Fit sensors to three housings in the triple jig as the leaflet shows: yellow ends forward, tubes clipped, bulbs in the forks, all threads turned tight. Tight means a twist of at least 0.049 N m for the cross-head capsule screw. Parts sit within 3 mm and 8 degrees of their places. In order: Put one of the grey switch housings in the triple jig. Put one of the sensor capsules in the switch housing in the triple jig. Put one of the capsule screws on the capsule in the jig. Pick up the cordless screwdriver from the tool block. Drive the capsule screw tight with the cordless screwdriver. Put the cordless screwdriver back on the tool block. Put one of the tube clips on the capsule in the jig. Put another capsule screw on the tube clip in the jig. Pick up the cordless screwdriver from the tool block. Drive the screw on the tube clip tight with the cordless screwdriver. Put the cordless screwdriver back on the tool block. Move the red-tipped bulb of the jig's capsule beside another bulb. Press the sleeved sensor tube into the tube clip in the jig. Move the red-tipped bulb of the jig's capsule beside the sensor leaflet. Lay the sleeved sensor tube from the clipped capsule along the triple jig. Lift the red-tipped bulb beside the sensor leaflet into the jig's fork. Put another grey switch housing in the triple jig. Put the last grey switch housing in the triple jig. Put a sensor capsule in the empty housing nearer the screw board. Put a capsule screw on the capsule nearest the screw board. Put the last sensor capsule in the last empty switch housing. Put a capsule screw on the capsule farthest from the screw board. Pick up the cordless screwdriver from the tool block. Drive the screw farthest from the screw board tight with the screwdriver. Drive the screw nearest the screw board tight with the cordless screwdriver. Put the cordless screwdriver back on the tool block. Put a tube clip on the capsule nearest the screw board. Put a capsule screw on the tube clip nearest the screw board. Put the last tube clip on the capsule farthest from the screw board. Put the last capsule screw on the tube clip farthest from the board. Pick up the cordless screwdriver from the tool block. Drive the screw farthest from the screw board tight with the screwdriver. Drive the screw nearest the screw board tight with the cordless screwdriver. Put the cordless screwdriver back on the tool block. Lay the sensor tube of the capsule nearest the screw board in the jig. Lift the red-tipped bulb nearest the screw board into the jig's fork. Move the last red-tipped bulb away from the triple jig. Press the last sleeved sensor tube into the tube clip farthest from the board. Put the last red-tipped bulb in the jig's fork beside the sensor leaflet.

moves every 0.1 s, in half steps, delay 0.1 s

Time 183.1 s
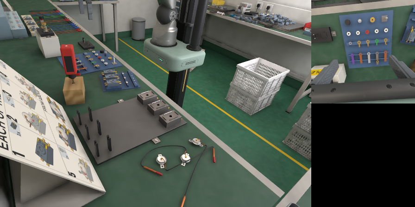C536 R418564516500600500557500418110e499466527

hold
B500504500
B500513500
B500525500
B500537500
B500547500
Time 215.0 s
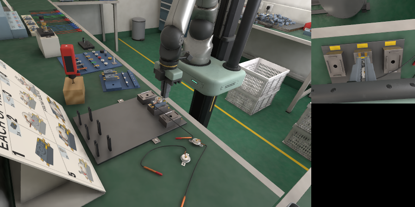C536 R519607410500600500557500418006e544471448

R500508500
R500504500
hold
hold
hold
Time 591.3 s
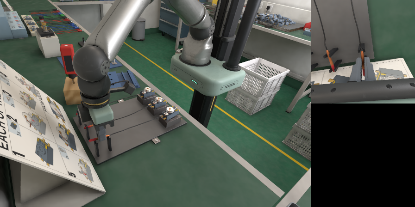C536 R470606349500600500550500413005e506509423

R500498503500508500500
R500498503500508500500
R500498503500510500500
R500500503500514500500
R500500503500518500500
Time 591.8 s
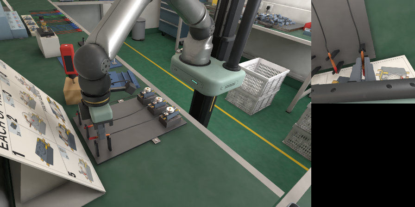C536 R470605350500600500543500410005e506508423

R498500504500520500500
R498500504500520500500
R498500504500520500500
R498500504500520500500
R498500504500520500500
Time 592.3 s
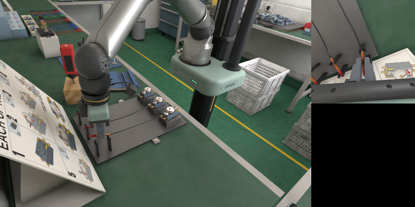C536 R469605351500600500525500403005e508507423

R498500504500520500500
R500500503500520500500
R501500504500520500500
R499500506500520500500
R499500506500520500500
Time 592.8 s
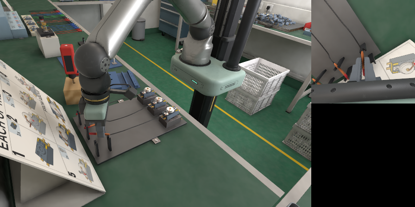C536 R469605352500600500506500400005e509506423

R501500504500520500500
R501500504500520500500
R501500504500520500500
R500500503500520500500
R500500503500516500500
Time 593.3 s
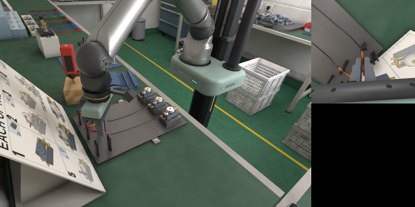C536 R469605353500600500487500401005e510505423

R500500503500514500500
hold
hold
R502500499500494500500
R502500499500486500500
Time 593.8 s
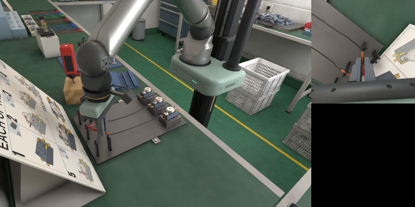C536 R469605354500600500477500403005e511505423

R503500497500482500500
R503500497500480500500
R503500497500478500500
R500500497500478500500
R502500496500480500500
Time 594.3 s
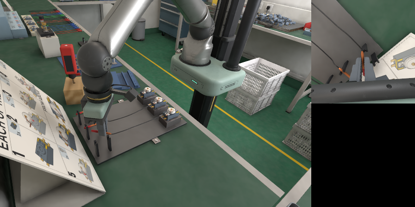C536 R470605353500600500494500400005e510505423

R503500497500480500500
R503500497500480500500
R503500497500480500500
R505500496500478500500
R503500497500478500500
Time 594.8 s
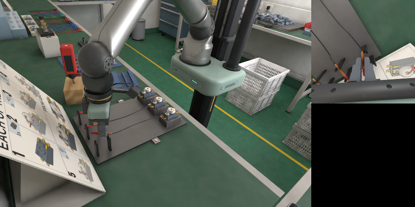C536 R471605352500600500514500401005e509505423

R503500497500480500500
R503500497500482500500
R502500499500488500500
R500500500
hold
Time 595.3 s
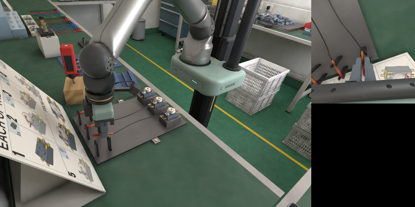C536 R472605352500600500531500405005e509505424

hold
R502500499502490499500
R503500497502480499500
R504500499500476500500
R506500498498474501500
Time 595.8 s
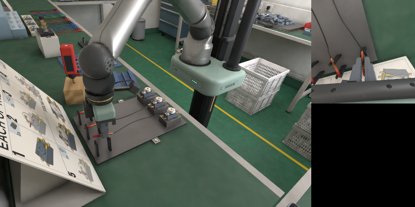C536 R472605351500600500541500409005e508506424

R507500496500474500500e492502506
R507502496500474500500
R506502498500472500500
R506500498500472500500
R506500498500474500500
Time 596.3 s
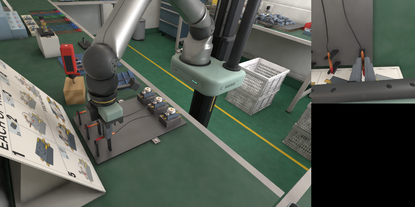C536 R474605351500600500563500423005e507506425

R506502498500474500500
R507502496500474500500
R507502496500474500500
R507500496500472500500
R506500498500472500500
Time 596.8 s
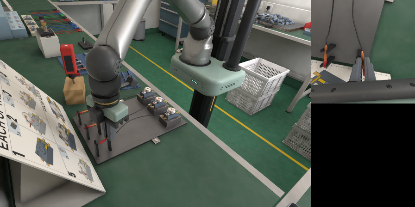C536 R476606350500600500581500441005e506507425

R506502498500474500500
R509502495500474500500
R516500492500474500500
R521500488500474500500
R524500485500472500500
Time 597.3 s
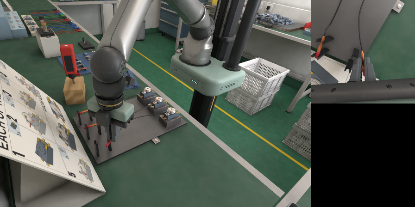C536 R479606348500600500593500464005e505507425

R526500484500472500500
R526500484500474500500
R526500484500474500500
R526500484500472500500
R526500484500472500500
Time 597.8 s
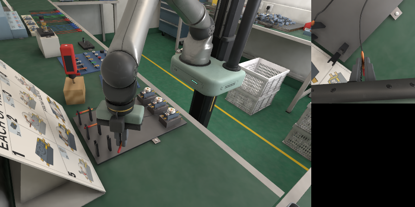C536 R486606344500600500600500490005e507508423

R527500485500474500500
R529500488500474500500
R531500490500474500500
R529500491500474500500
R531500490500472500500
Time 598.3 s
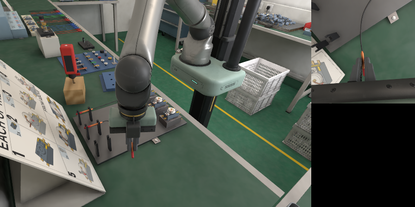C536 R493606341500600499599500513005e508509421

R531500490500472500500
R529500491500474500500e501504494
R532500491500474500500e502504496
R535500492500472500500e505502493
R541500489500472500500
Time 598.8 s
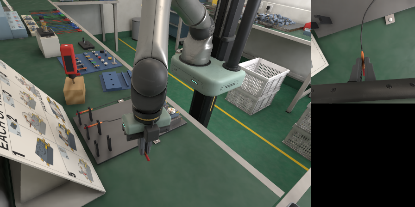C536 R502606338500600499591500541005e509509420

R542500488500474500500
R545502488500474500500
R545500491500472500500
R543500495500472500500
R544500497500474500500
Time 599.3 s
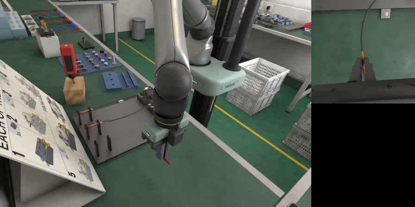C536 R514606335500600499577501564005e512509418

R544502497500474500500
R537516498500478500500
R528534500500484500500
R517554504500490500500
R506566508
